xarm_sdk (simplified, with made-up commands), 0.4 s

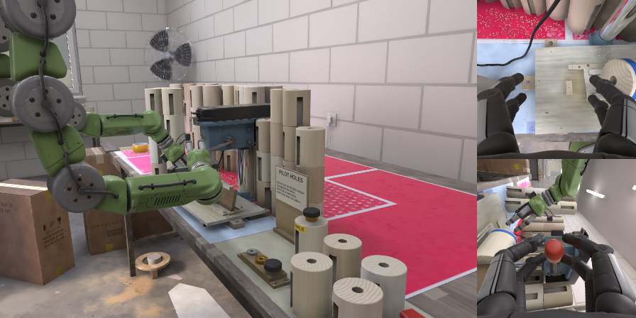R 538 -35 234, 51 85 14, -14 -8 99, 26, tips 18 -25 146, 18 17 145, -18 11 143, -18 -25 147. L 685 195 98, 54 -18 -82, -31 -95 0, 104, tips 18 60 146, 18 -60 147, -18 -60 146, -18 64 146. Base. Camera -152 -965 466, 67 71 -22, 72 -69 -2
right.set_servo_cartesian([538.2, -35.1, 234.0, 81.7, 4.5, 148.2])
right.set_gripper_position(173)
right.move_thumb(18.4, -24.8, 146.2)
right.move_index(18.4, 16.8, 144.6)
right.move_middle(-18.4, 11.4, 143.0)
right.move_ring(-18.4, -25.0, 146.7)
left.set_servo_cartesian([685.3, 194.6, 97.8, 180.0, -34.8, -18.2])
left.set_gripper_position(698)
left.move_thumb(18.4, 59.7, 146.4)
left.move_index(18.4, -59.9, 146.8)
left.move_middle(-18.4, -60.1, 146.3)
left.move_ring(-18.4, 63.9, 145.5)
base.move(0.0, 0.0, 0.0)

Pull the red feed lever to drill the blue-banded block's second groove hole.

right.set_servo_cartesian([539.7, -36.5, 280.4, 87.2, -12.1, 147.7])
right.set_gripper_position(221)
right.move_thumb(18.4, -24.4, 145.9)
right.move_index(18.4, 24.4, 146.7)
right.move_middle(-18.4, 14.6, 143.3)
right.move_ring(-18.4, -24.9, 146.7)
left.set_servo_cartesian([652.5, 220.8, 186.4, 180.2, -35.7, -19.1])
left.set_gripper_position(702)
left.move_index(18.4, -60.6, 146.6)
left.move_middle(-18.4, -60.6, 147.0)
left.move_ring(-18.4, 59.9, 146.5)
base.move(0.0, 0.1, 0.0)
